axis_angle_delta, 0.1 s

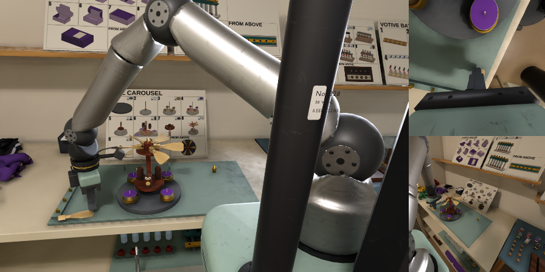R 343 488 834, -1 -1 -100, -93 -36 1, 0. Camera -304 291 1295, 92 -17 -36, -16 -99 4

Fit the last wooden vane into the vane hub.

position: -0.9 3.3 1.4; rotation: -0.15 0.52 -0.84 7.0
